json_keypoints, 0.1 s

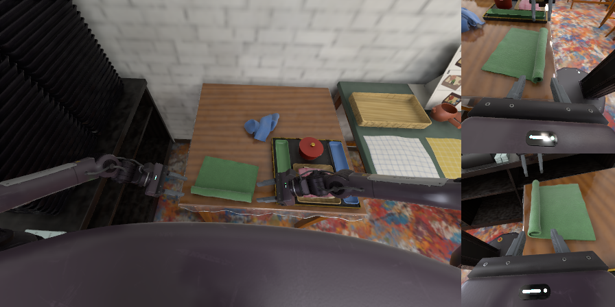R 347 -98 754, 0 84 -54, 100 -4 -7, 52. L 354 203 755, -1 -84 -55, -100 3 -3, 52. Base. Head 3 60. Camera 121 4 1433, 50 3 -87, 5 -100 0
{"right": {"points": [346.9, -199.2, 819.3, 310.5, -96.9, 756.8, 382.5, -99.8, 751.9]}, "left": {"points": [354.7, 303.8, 820.9, 317.8, 204.4, 754.1, 390.1, 202.4, 756.3]}, "base": [0.0, 0.0, 0.000], "head": [0.051, 1.046]}

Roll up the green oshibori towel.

{"right": {"points": [347.0, -199.1, 819.4, 310.7, -96.8, 756.9, 382.6, -99.6, 752.0]}, "left": {"points": [354.5, 303.2, 820.9, 321.6, 203.6, 754.4, 385.9, 201.9, 756.2]}, "base": [0.0, -0.1, 0.000]}
